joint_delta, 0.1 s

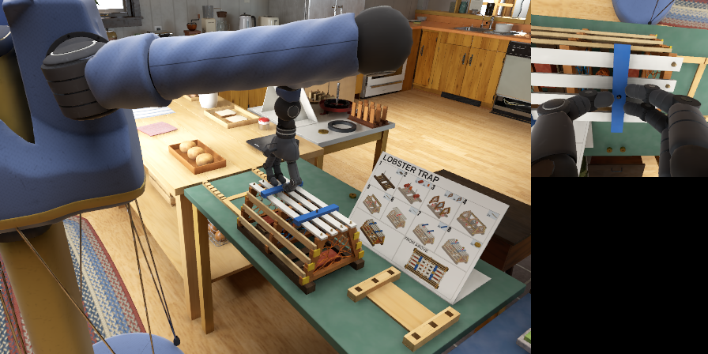R joints 103 31 -114 125 -68 0 80, 597 -95 962, -1 4 -100, -19 98 4, 14, tips 0 -20 159, 15 17 161, -15 17 160. Torso joints 774. Camera 96 -1127 1575, 35 82 -45, 92 -39 1

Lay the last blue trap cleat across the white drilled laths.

R497500498499501497498486t500507497i500494497m500495498
